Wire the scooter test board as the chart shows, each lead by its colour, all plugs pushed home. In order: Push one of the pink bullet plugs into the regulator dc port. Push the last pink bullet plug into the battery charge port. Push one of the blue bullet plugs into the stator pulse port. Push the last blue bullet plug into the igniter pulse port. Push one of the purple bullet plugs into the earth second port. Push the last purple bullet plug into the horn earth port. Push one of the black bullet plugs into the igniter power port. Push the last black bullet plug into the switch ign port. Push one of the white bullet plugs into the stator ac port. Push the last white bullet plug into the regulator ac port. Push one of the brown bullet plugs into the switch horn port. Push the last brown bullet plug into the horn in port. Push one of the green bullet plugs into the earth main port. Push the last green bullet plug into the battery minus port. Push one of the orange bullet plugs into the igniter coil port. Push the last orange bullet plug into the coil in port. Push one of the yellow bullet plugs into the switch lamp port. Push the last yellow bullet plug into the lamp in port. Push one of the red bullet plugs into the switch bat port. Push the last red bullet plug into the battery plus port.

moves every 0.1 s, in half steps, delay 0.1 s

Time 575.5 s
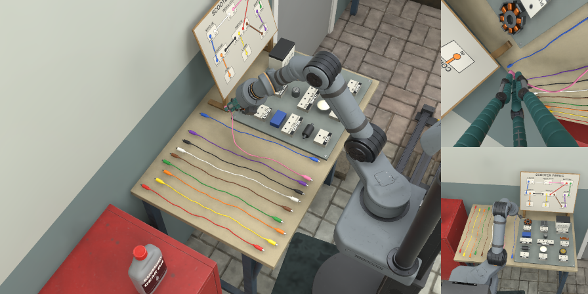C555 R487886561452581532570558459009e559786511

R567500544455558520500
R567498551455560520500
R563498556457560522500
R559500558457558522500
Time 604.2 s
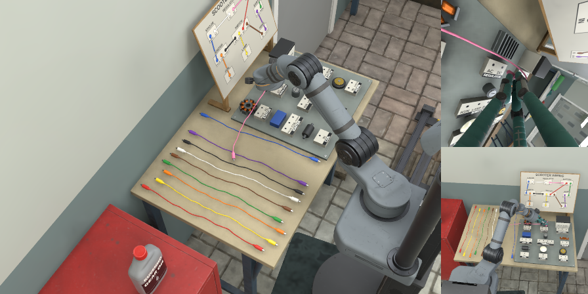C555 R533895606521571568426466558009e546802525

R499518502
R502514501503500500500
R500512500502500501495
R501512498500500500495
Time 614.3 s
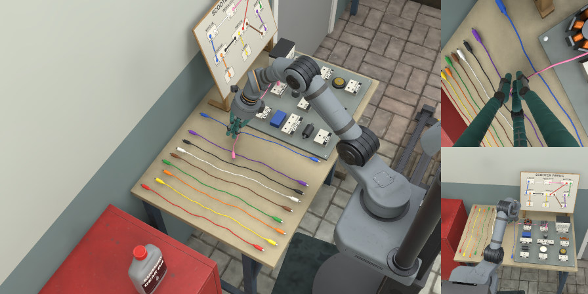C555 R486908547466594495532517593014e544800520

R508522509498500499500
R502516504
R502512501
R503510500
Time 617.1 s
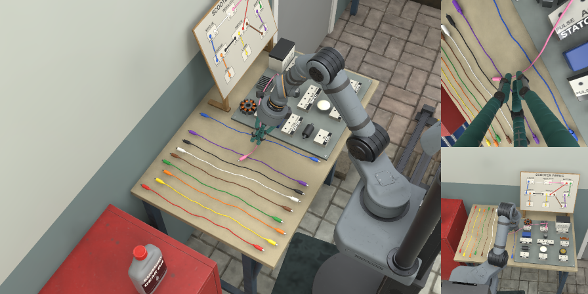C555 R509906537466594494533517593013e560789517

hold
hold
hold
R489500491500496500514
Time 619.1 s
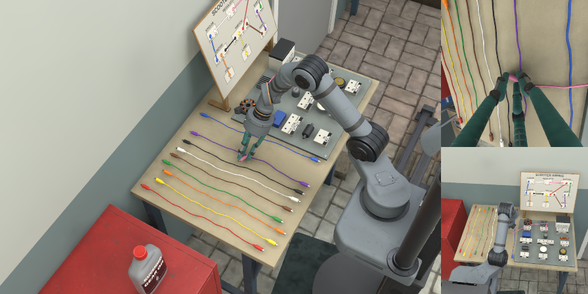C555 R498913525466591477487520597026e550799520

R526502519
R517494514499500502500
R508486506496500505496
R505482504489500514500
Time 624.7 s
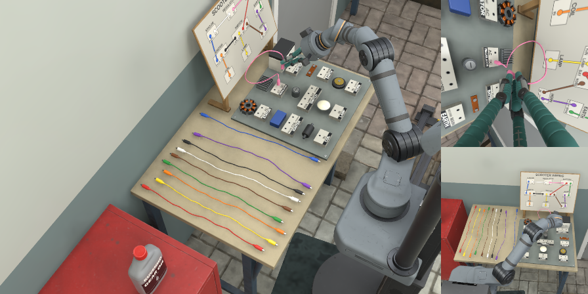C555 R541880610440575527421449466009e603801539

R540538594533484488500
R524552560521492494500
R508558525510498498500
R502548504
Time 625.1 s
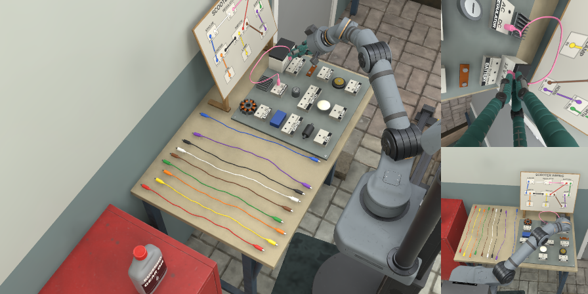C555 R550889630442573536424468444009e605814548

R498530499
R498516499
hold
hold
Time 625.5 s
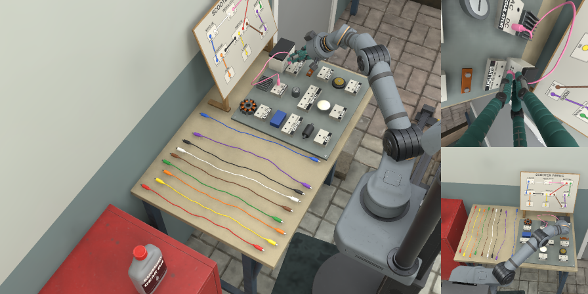C555 R550895630442572538424468444009e605819549

hold
hold
hold
hold
R501508498
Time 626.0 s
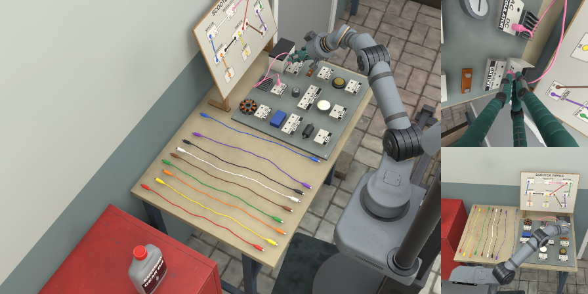C555 R550895630442573538424468444009e605818549

R503516497
R503518497
R501516498
R501514498
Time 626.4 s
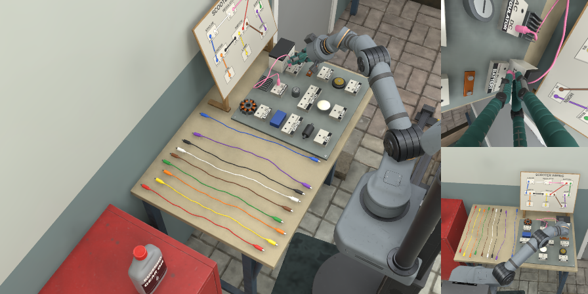C555 R550898629442573538424468444009e606820549

R500510500502500501495
R500512500
R500514500
R501522498498500499500
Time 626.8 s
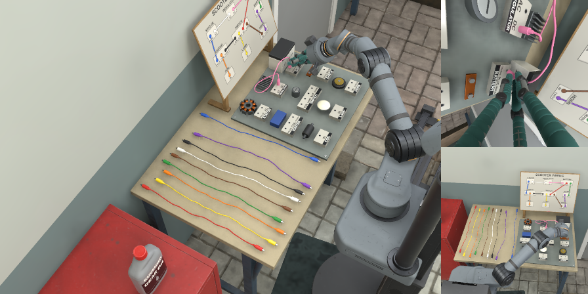C555 R550900629442572538424468444008e606822550

R503528500
R503532500
R503532500
hold
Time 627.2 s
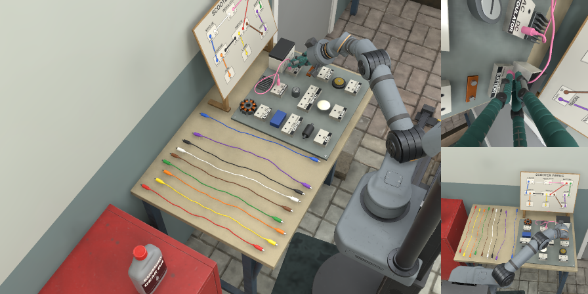C555 R550902629441571539424468443008e607824550

R503522497
R501512498
R501502498
R501500498
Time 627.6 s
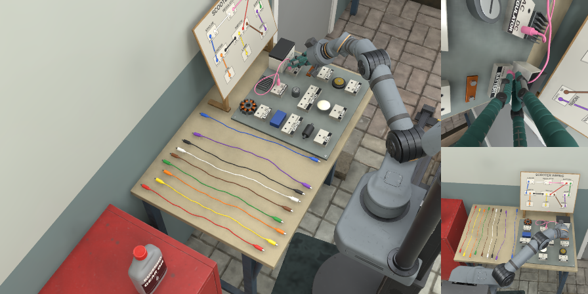C555 R550902629441571538424468443008e607824550

hold
hold
R501500498500500500511
hold
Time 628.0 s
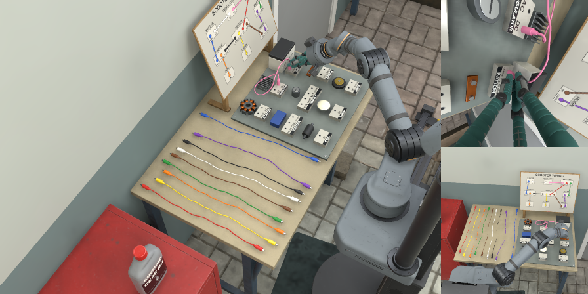C555 R550902629442572538424468444008e606823550

hold
hold
hold
hold
R507490495
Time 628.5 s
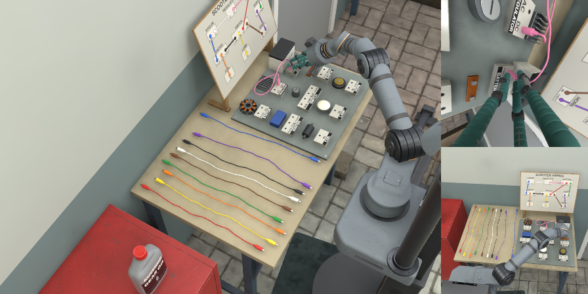C555 R550902629442572538424468444019e606823550

R514474488
R521446481501498498500
R518420471504494498505e523440465
R501400467513484490500e511436460
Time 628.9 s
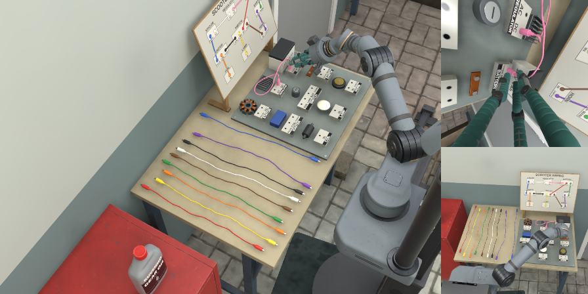C555 R553896627442572538424469443019e609817547

R481394467524472483500e497432456
R457414461533462478500
R445440453538454472500
R442460448542452470500
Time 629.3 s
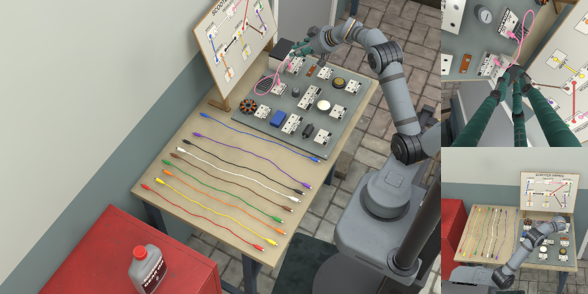C555 R550875619443572540434488426024e609803537

R440474447542450470500
R437486444542450470500
R436492446542450470500
R436496446542450470500
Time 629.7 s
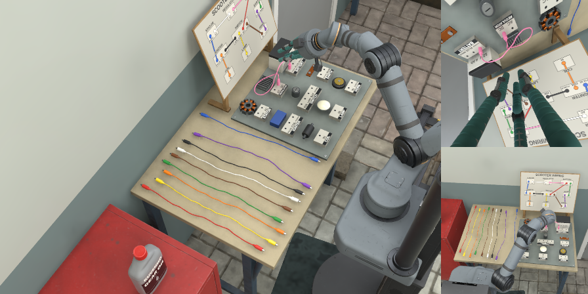C555 R538869609444572542462523410024e604797527

R437498444542450470500
R436502443542450470500
R436504443542452470500
R436508443542452470500
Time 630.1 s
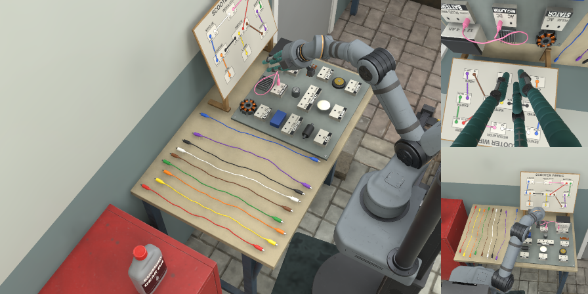C555 R522868596444570544512559420024e598795520

R437514444542450470500
R437522444542450470500
R440528447542452470500
R440534447541450471500
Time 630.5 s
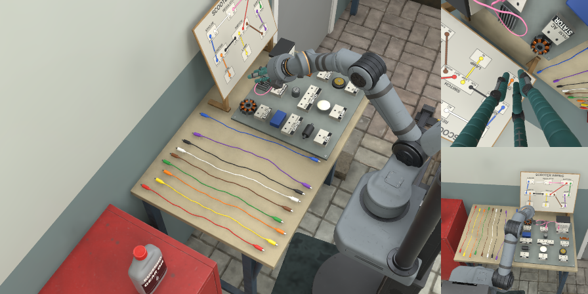C555 R508871583443569546552573455024e589794514

R442540448541448474500
R446546452546448475500
R447550455546450478500e493602464
R441556458546452481500e484604469
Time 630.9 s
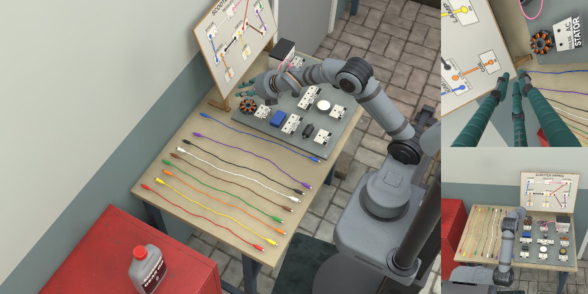C555 R495880573438566543575567505024e582799512

R431566465547448484500
R425582488540456486500
R423576515532466492500
R440568521518480497500
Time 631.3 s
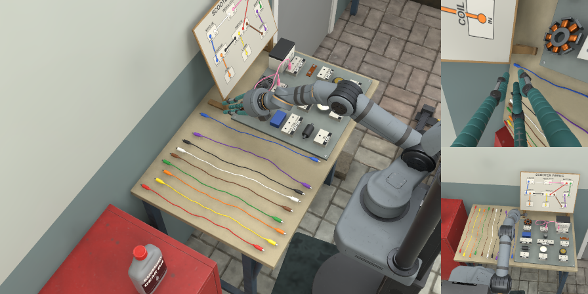C555 R481894566432561540572547551024e575820510

R459554519508492499500
R477536515
R490522512
R497510507
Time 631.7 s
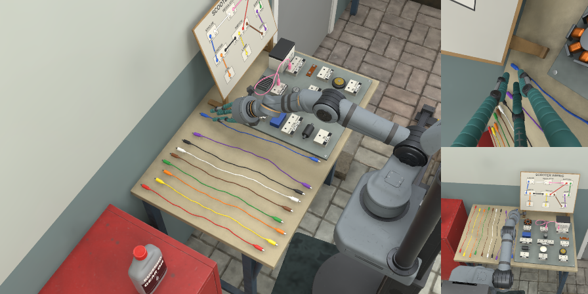C555 R470906569430560539568540562024e567833515

hold
hold
hold
hold
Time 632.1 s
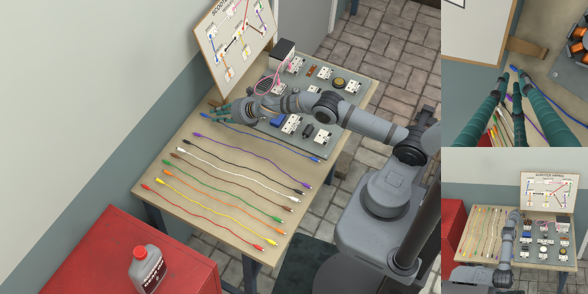C555 R470908570429559539568540562024e567836515

R487504510
R475508518
R468516521500502500500
R469522519
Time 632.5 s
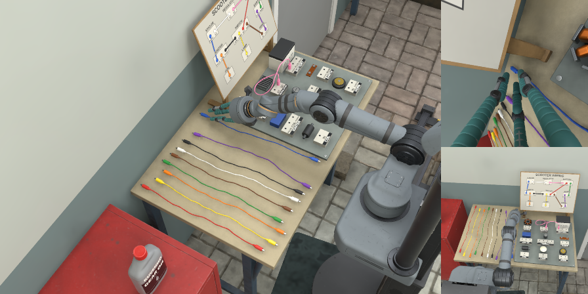C555 R467908572429559539568540562024e564836517

R479518514
R488514508502500501500
R497510503
R502506501502500501497
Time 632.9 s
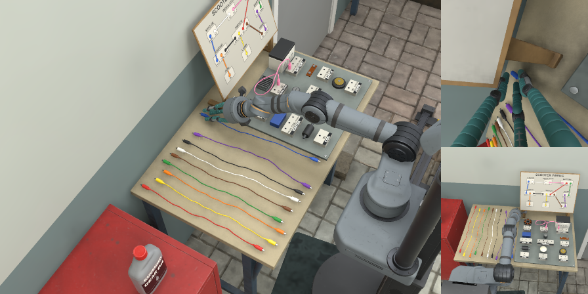C555 R462913575430559540568540561024e559841519

R500508500
R500510500
hold
hold
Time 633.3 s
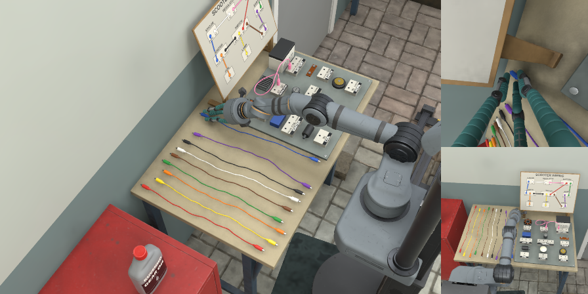C555 R462913575429558540568541562021e560843519

hold
R500508503498500499490
R500510503498500499490
R500510503498502499490
R498508499500500500492
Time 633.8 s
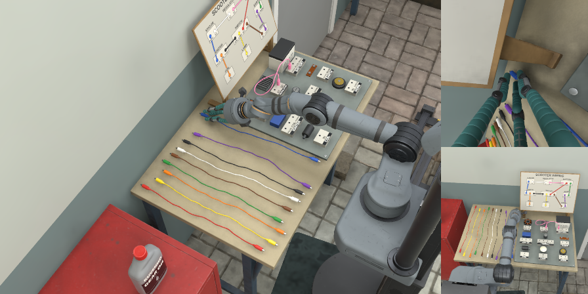C555 R463913575429558540568541561017e560843520

hold
hold
R498504499498500499500
hold
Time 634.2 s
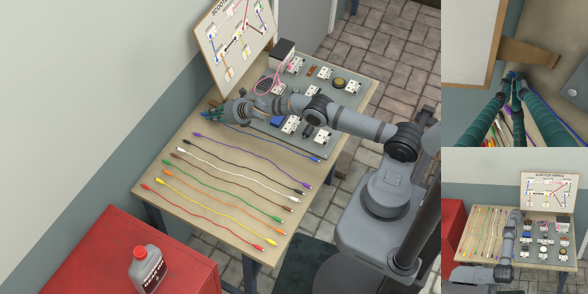C555 R462914575429558540568541561010e560844519

hold
R498490499
R498472493
R488446470497502500500
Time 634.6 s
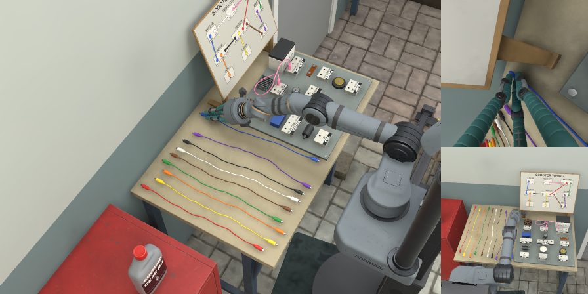C555 R462913575429558540568541561010e560842519

R481434441492504501500
R468434412483506505500
R462446395474512507500
R458456386462518508500
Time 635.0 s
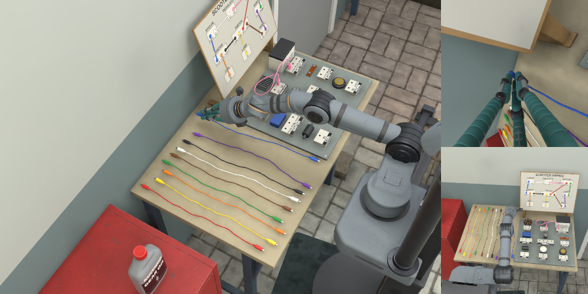C555 R459902567429559539569544558010e559832513

R459460388454520509500
R460464391448524507500e472450465
R462468395444528506500e468464469
R461468392444528506500e474470469
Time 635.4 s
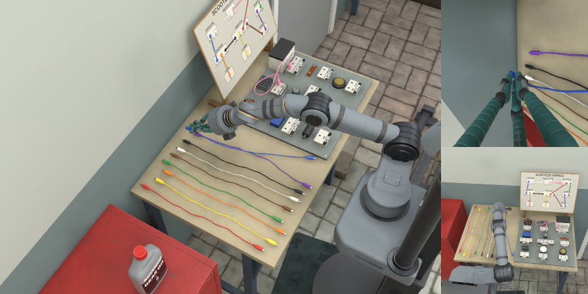C555 R449891540430565529572564527010e554822503

R467466394445528505500e471474472
R488460406445530502500e494470475
R517458431446530500500
R555468493447532499500
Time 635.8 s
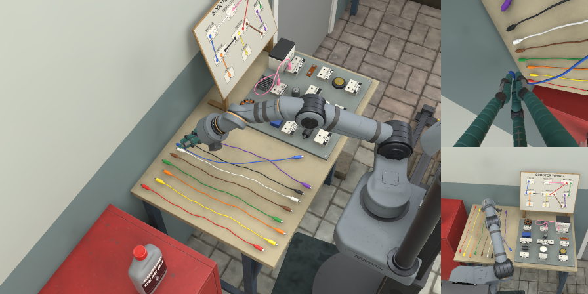C555 R443884517433572515570569482010e550816496

R583486554447532496500
R593498588445532495500
R590502593447532493500
R588502591449534490500
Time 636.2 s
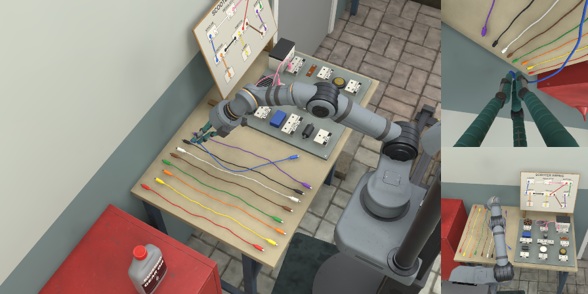C555 R456879521436577504563555445010e560810504

R588502591449534487500e542504572
R590502593450534485500e534510576
R591502594451536484500
R591502591454536481500
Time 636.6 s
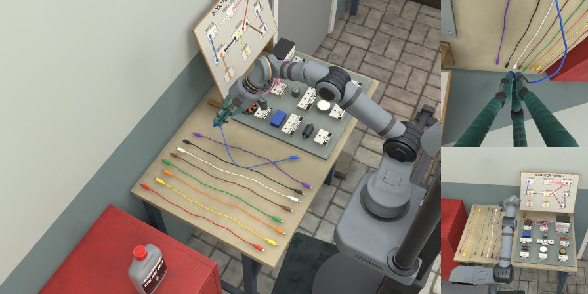C555 R478879542442580488544518412010e569810519

R591504591455534479500
R594506594459532480500
R597510593467528481500
R594526578477520484500
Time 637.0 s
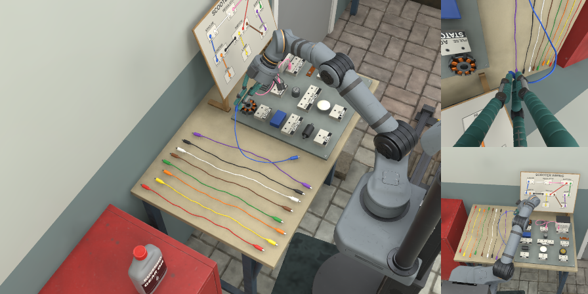C555 R495879559447581476522486404010e573812536

R584546558486514489500
R553558533492508494500
R524558512
R504546501e505528504
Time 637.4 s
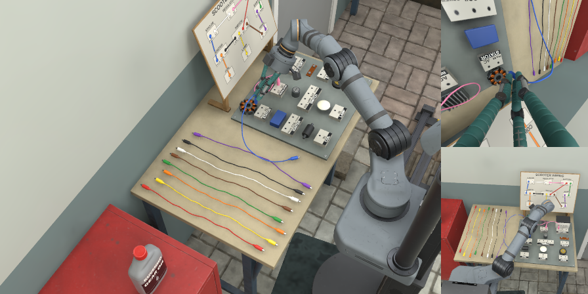C555 R514888574451581469506468405010e578819546

R502530501
R503514503
R502504501
hold
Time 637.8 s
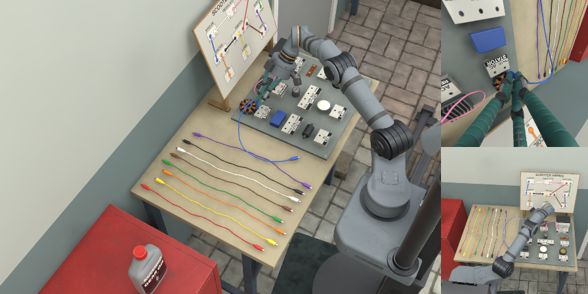C555 R514895574451582469506468406010e579823546

hold
hold
hold
hold
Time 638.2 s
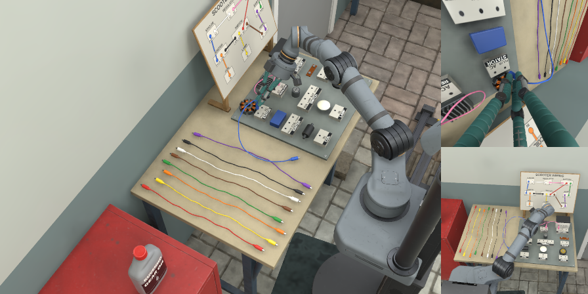C555 R514895574451582469506468405010e579823546

hold
hold
R503508500497502500500
R506516499
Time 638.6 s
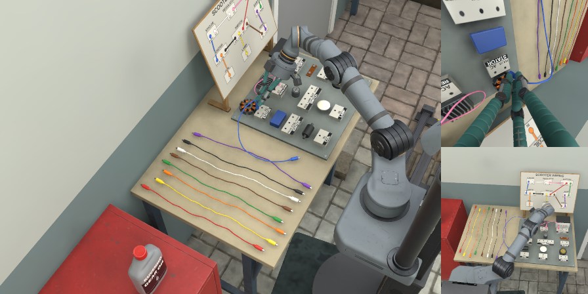C555 R514895574451582469506468405010e579823546

R506518499497500500500
R503514500
R500512500
R500512500
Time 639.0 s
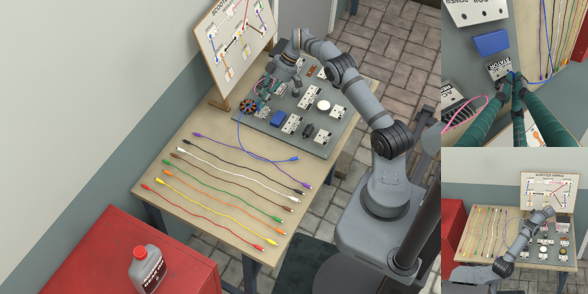C555 R515898574451581468506466406010e579825547

R501510498
R500510500
R500508500
hold
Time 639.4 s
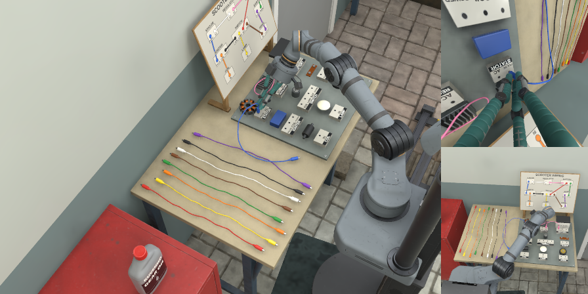C555 R515900574451581468506466406010e579826547

hold
R500506500500500500495
R500506500500500500495
R500506500501500498495
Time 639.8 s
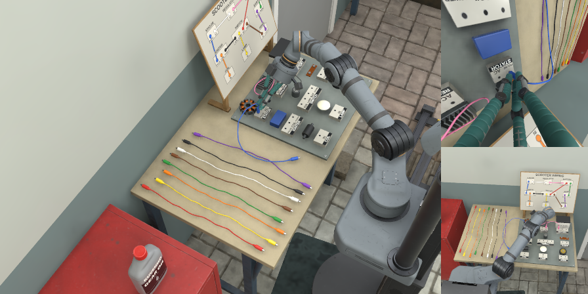C555 R515900574450581468506466406010e579826548

hold
R500508500
R502514501
R503520503
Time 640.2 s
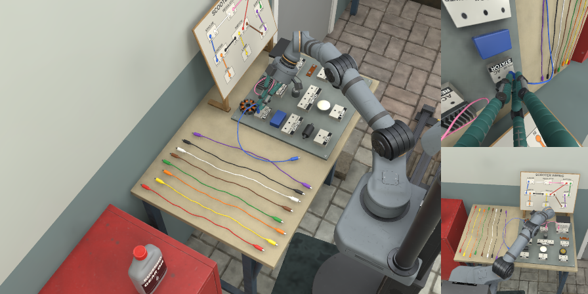C555 R515901574450581468506467406009e579826547

R503524503
R503524503500500497500
hold
R502514501
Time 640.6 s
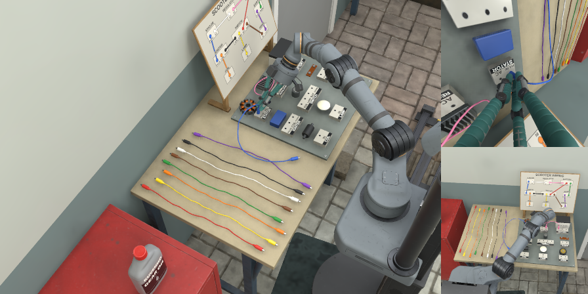C555 R516902574449580468506466406009e580828548

R500508500
R500500500
R500498500
hold
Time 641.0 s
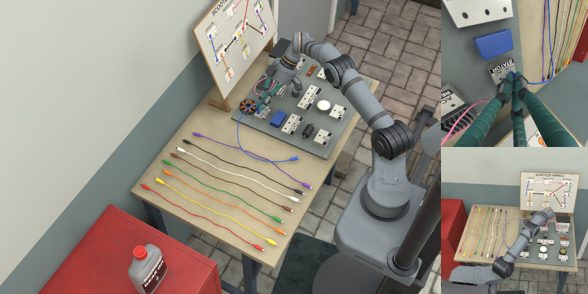C555 R515902574451581468506466406009e579827548

hold
hold
R500498500500500500510
hold
hold
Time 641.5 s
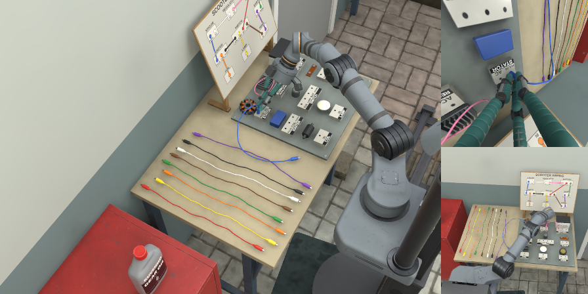C555 R515902574451581468506466406011e579827548

hold
hold
hold
R507488503
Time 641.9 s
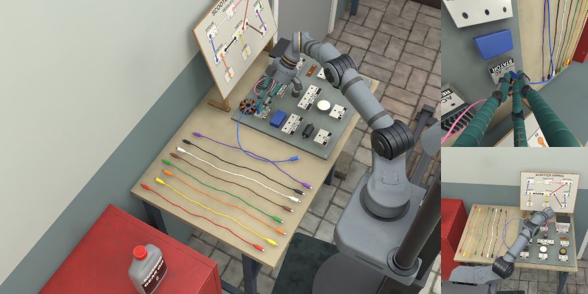C555 R515902574451581468506466406019e579827548

R515474507
R526446500500500497500
R533424485503500493505
R527420457508500481500
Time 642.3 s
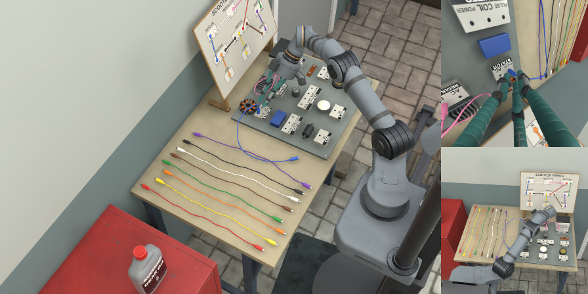C555 R519896575451581468505466406019e581823547

R518432433511502468500
R509452422513502462500
R507470421514502460500
R510484421515502459500e465456428
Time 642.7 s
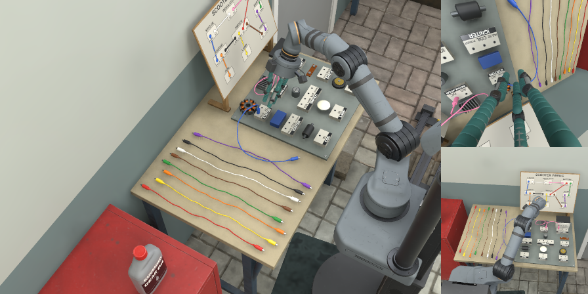C555 R523881563468592476497474403024e581803533

R511492419517504457500
R511498419518504458500
R508504419517504460500
R509514422517504460500
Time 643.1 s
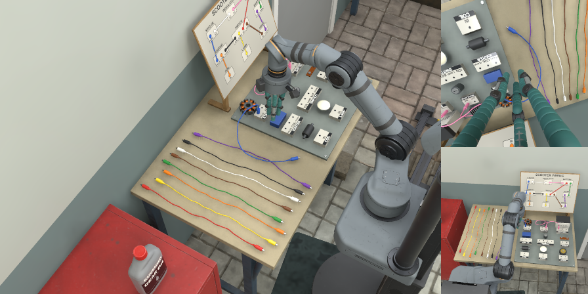C555 R526878543500600491488491401024e574794518

R510524424518504458500
R508534429520504459500
R506544433521502461500
R507558437520502462500
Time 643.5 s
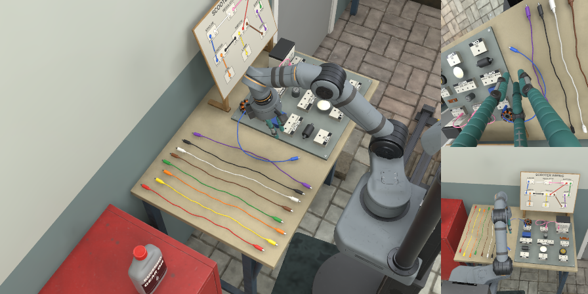C555 R527884528528596505484510402024e561794506

R511568442519502467500
R514572457514502476500
R519566474507502488500e475550483
R516548490503500497500e498534493
